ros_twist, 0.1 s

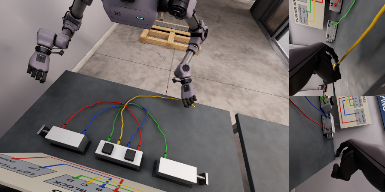R 436 -381 162, 47 -40 -79, 76 63 13, 11, tips 15 28 109, 23 65 110, 5 44 74, -11 40 66, -27 37 59. L 267 454 53, 20 64 -74, -98 14 -14, 2, tips 15 -34 108, 22 -57 109, 5 -44 64, -12 -41 57, -27 -39 53. Base. Camera 778 227 700, -60 -8 -79, -24 97 9

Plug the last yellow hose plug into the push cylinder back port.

right_twist: {linear: {x: 0.000, y: 0.000, z: 0.000}, angular: {x: 0.00, y: 0.00, z: 0.00}}
right_gripper: {position: 0.012}
right_thumb: {thumb_x: 0.000, thumb_y: 0.000, thumb_z: 0.000}
right_index: {index_x: 0.000, index_y: 0.000, index_z: 0.000}
right_middle: {middle_x: 0.000, middle_y: 0.000, middle_z: 0.000}
right_ring: {ring_x: 0.000, ring_y: 0.000, ring_z: 0.000}
right_little: {little_x: 0.000, little_y: 0.000, little_z: 0.000}
left_twist: {linear: {x: 0.203, y: 0.008, z: 0.102}, angular: {x: -0.04, y: 0.01, z: -0.10}}
left_gripper: {position: 0.000}
left_thumb: {thumb_x: 0.000, thumb_y: 0.000, thumb_z: 0.000}
left_index: {index_x: 0.000, index_y: 0.000, index_z: 0.000}
left_middle: {middle_x: 0.000, middle_y: 0.000, middle_z: 0.000}
left_ring: {ring_x: 0.000, ring_y: 0.000, ring_z: 0.000}
left_little: {little_x: 0.000, little_y: 0.000, little_z: 0.000}
cmd_vel: {linear: {x: 0.000, y: 0.000}, angular: {z: 0.00}}
